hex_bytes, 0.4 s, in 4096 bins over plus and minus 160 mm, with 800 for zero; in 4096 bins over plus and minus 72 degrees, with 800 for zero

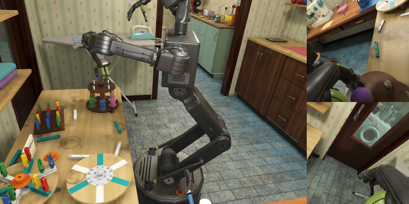R -94 230 1550, 0 100 0, -100 0 6, 96, tips 15 -12 123, 21 106 124, 4 106 125, -13 107 122, -28 104 102. L -265 484 1120, -1 100 0, -75 0 66, 37, tips 16 -21 124, 24 -73 125, 6 -73 125, -10 -43 56, -22 -42 51. Base. Camera 1437, 3 49 87, 100 -5 0

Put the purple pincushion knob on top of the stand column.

8047FF7FF8008008000008008008008008008008008008008008008008008008008057F98018037FE98083B8098E081A80B76180D7FF77580F8047FE810800800800800800800
